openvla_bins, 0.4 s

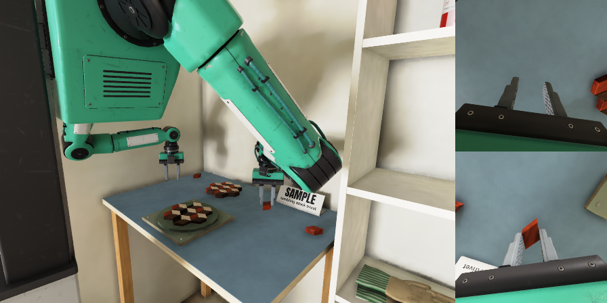R 147 185 925, 0 98 22, -99 -3 16, 28. L -263 123 1188, -1 98 21, 99 -2 12, 42. Camera 452, 0 -98 -21

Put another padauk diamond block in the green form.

40 127 130 128 98 121 0 153 117 199 127 153 133 97
